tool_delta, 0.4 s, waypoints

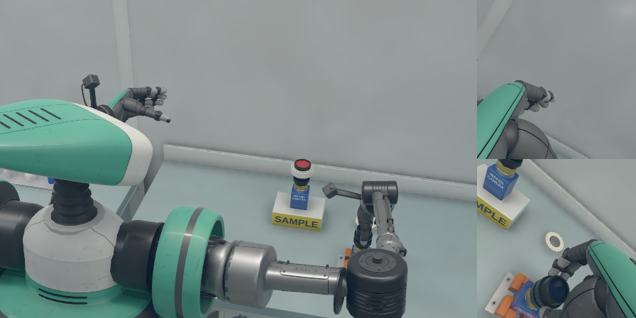R 306 1010 1166, 0 100 -2, 22 1 97, 36, tips 15 21 124, 24 72 125, 6 71 125, -10 41 60, -21 40 55. L -161 752 1301, 96 20 17, 17 1 -98, 96, tips 15 12 123, 21 -106 124, 4 -106 125, -13 -107 122, -28 -104 102. Base. Camera 1126, 1 57 82, 100 -1 0

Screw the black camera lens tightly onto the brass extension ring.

R503502501499501586485t502504500i500497499m500499500r500499501l500500501 L500500500 B500500500
